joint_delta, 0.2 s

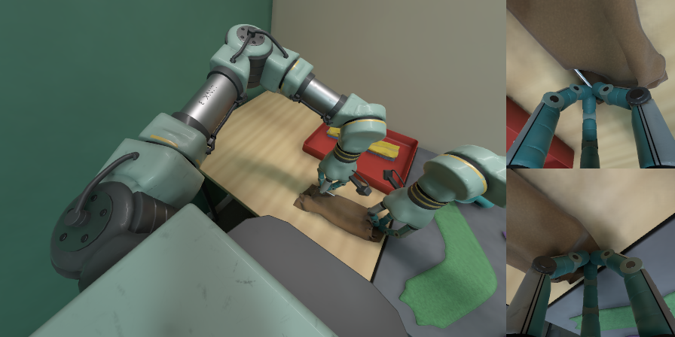R joints 104 28 -114 111 -107 82 -50, 453 -112 15, 0 0 -100, 26 -97 0, 2, tips 0 -10 146, 7 4 146, -7 4 146. L joints 105 20 -112 106 -104 83 -123, 456 61 30, 0 0 -100, -100 1 0, 1, tips 0 11 144, 3 -5 146, -7 -6 144. Torso joints 251. Base. Camera 85 49 482, 49 41 -77, 64 -77 0

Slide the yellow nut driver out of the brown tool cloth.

R493499498499494496504498t500502500i498499499m502499499 L500499500498500500499523t500478485i473519473m524516479 B500500500
